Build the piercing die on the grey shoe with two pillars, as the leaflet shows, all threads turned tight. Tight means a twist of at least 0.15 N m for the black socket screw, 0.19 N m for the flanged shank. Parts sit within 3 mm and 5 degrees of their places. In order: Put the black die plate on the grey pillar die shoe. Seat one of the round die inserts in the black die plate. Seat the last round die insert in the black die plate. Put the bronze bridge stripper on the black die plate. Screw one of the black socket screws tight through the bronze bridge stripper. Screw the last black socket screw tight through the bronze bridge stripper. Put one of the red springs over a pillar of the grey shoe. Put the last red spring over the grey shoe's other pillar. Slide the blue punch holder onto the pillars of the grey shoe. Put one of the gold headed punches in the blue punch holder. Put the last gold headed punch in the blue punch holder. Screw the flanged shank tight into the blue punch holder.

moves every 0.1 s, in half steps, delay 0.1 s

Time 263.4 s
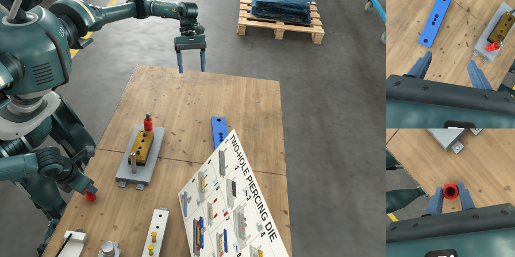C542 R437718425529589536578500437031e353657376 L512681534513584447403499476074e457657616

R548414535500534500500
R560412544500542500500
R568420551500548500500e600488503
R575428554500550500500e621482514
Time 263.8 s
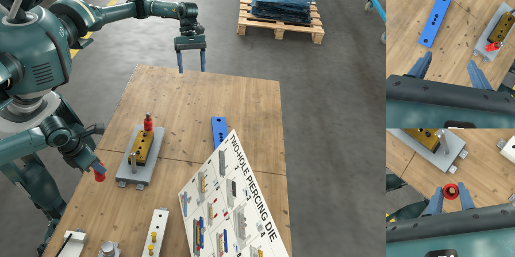C542 R446700432536589528560500420031e364656375 L512681534513584447403499476074e457657616

R577438558500548500500e628480526
R571458556502540499500e617486535
R560484549502530499500e591490535 Le502496499
R538510531500520500500
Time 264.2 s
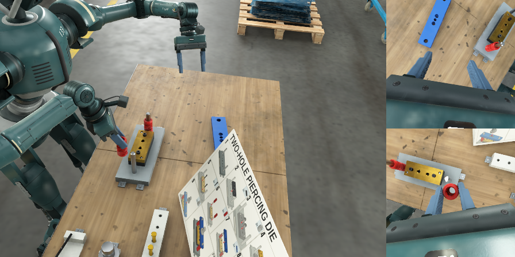C542 R462687444543589514530500405031e390652380 L512681534513584447403499476074e457657616

R519524512499510498500
R505522504
hold
hold
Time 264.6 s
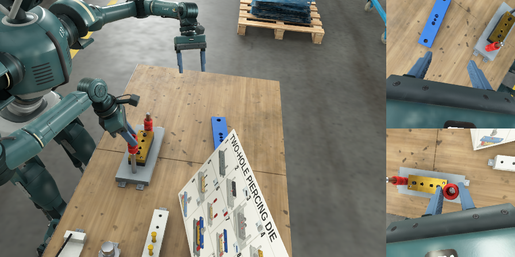C542 R468690448545589509520500402031e398653384 L512681534513584447403499476074e456656616

hold
R497506499
R495514499500502500500
R496520500
